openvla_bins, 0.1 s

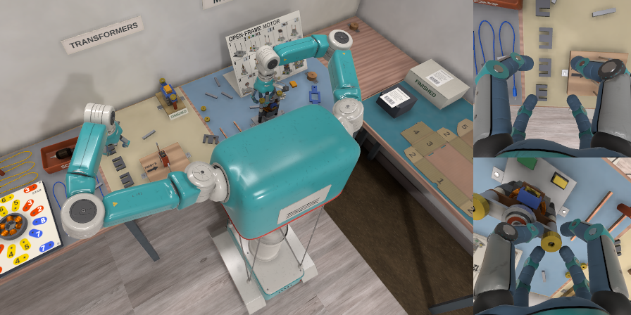R 108 -238 1313, -2 55 84, -96 21 -16, 31, tips 0 -22 123, 22 0 123, 0 22 123, -22 0 123. L -426 -54 1097, -19 29 94, 23 -92 33, 60, tips 0 37 123, 37 0 123, 0 -37 123, -37 0 123. Base. Camera 1128, 1 -54 -84

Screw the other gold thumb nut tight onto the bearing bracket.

128 128 128 130 130 130 52 128 131 128 125 128 128 128 125 129 131 128 128 128 128 128 128 128 128 122 128 128 128 128 128 128 128 128 128 128 128 128 128 128 128
